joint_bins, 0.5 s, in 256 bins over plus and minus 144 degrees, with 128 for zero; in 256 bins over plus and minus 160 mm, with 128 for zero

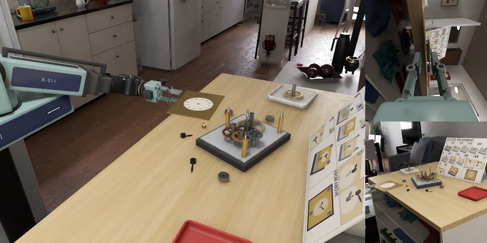R joints -68 68 29 29 -100 -70 24, 454 448 1, 100 0 2, -2 0 100, 20. Torso joints 558. Base. Camera 996 -444 489, -44 75 -50, 87 50 -1

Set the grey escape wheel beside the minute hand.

128 138 125 125 136 125 117 72 128 128 128 128
